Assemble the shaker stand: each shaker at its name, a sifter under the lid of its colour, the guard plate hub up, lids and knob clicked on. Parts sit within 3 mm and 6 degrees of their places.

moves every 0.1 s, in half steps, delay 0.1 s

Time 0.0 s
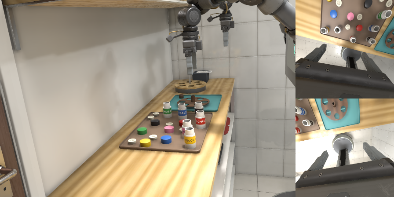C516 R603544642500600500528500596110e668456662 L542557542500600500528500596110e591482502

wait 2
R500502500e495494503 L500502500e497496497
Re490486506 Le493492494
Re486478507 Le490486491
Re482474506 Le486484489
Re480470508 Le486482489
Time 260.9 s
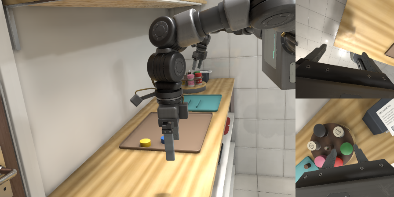C516 R577591747476594525571500570054e642523694 L510584422500600500519500598110e566497403

R474502416500486500500
R469510396498484500500
R465512387498482500500
R465512385500482500500e499498498
R464514383500480500500e488496499
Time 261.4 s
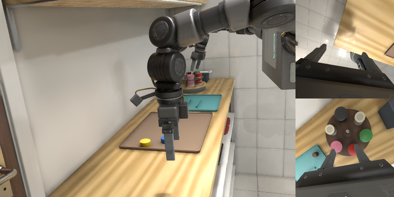C516 R570590725473594522562500578059e646524694 L510584422500600500519500598110e566497403

R463514385498480500500e478496499
R463514385498482500500e466498498
R463514385498482500500e460496497
R463514385498482500500e452494495
R463514385498482500500e446496494
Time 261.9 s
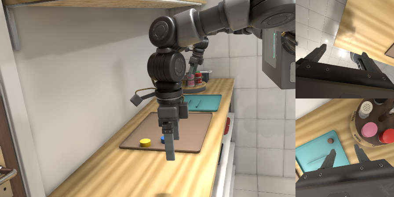C516 R560593695470594518549499587059e640523694 L510584422500600500519500598110e566496403

R463512385498482500500e437494489
R465512385498482500500e433492487
R463512385498480500500
R465514385500480500500
R465514385500482500500
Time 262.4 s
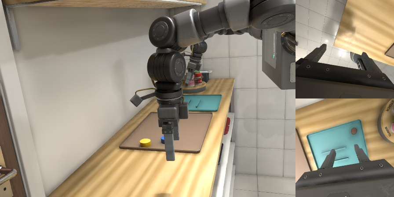C516 R551597666468594512534500594059e622521690 L510584422500600500519500598110e566497403

R465512383498482500500e407486460
R465512385498482500500e405476451
R465510387500482502500e406482445
R465512385500482500500e409496442
R467512386500482500500e412502437
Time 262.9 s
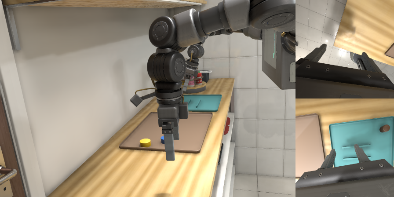C516 R542600636466594507518499598059e598518679 L510584422500600500519500598110e566496403

R465514385500482500500e414504429
R465512387500482500500e419502424
R467512388498482500500e424506419
R465510385498482500500e431506416
R465512385500482500500
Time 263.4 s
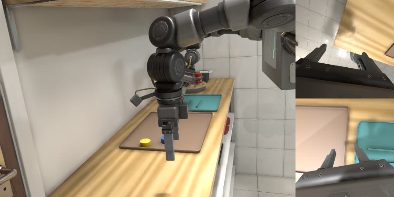C516 R533603607466594501503500600059e576519660 L510584422500600500519500598110e566496403

R465512385500482502500
R465510385500482502500
R467512388500482500500
R467512388500480500500e460508405
R467512388500482500500e467506402
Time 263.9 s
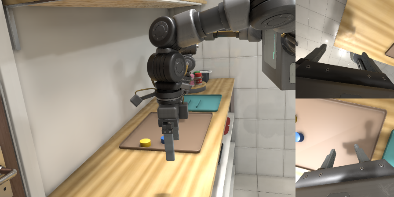C516 R523606578466594496487500599059e561522636 L510584422500600500519500598110e566497403

R467512386500482502500e472510401
R467512386500482502500e477524402
R465510385498482501500
R468516390498482500500
R468510392500482502500
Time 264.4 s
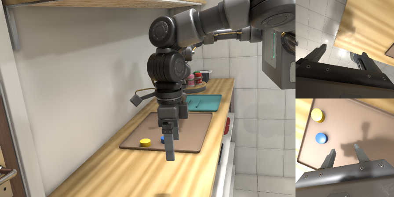C516 R515610548468594490471500596059e554527610 L510584422500600500519500598110e566497403

R472510401500484502500
R478514425500488502500
R484520453500492500500
R491524477
R497524493
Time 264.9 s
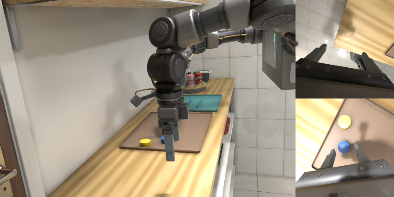C516 R508614526469594486459500591059e554531589 L510584421500600500519500598110e566497403

R500516500
R500508502
R500504502
hold
hold
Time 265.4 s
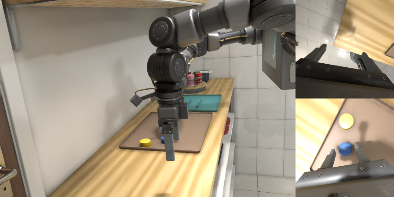C516 R508617525469594486459500591059e554533587 L510584422500600500519500598110e566497403

hold
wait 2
R500504500
R500512500
R500522500e501508494
R500526500
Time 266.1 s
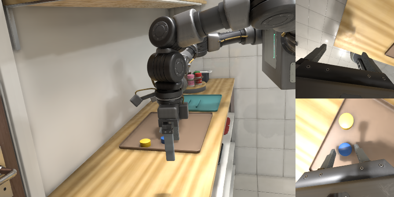C516 R508619525469594486459500591059e554534587 L510584422500600500519500598110e566497403

R500522500
R502516500
R502510500
R502506500
hold
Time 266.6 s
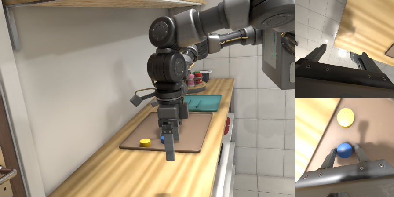C516 R508624525469594486459500591059e555537586 L510584422500600500519500598110e566497403

hold
R500500500500500500460
R500500500500500500460
R500500500500500500460
R500500500500500500460
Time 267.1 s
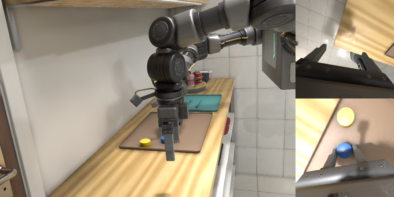C516 R508624525469594486459500591045e555537586 L510584422500600500519500598110e566497403

R500500502500500500490
R500498500500500500490
R500498500500500500490
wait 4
R501482502
R503464507
R506456526500502500500
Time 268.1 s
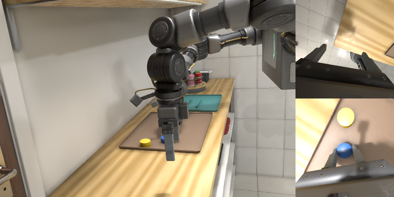C516 R508623525469594486459500591044e555537586 L510584422500600500519500598110e566497403

R511462550500506500500
R517472576500510500500e494474579
R522480600500512500500
R526482611500512500500
R527482615500512498500
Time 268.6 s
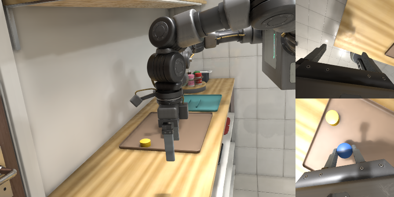C516 R511614540467594488464500593044e553530602 L510584422500600500519500598110e566497403

R527482615500514498500e516482606 Le500498500
R527484615500514500500e523482604
R527484615500514500500e528482603
R529484615500514498500e533484598
R527482615500514498500e540484595
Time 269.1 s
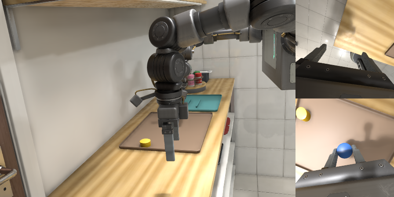C516 R518610569466594491475500597044e558526630 L510584422500600500519500598110e566497403

R527486613500514498500e548486595
R528484611500514500500e553486592
R527482613500514500500e557486589
R527482615500512500500e566488589
R527484613500512500500e567492581
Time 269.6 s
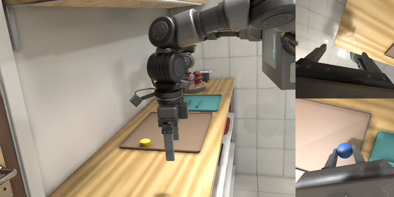C516 R525605598466594496488500599044e571522654 L510584422500600500519500598110e566496403

R527484613500514500500e574490579
R525482613500514498500
R527482613500514498500
R527482613500514500500
R527482613502514500500
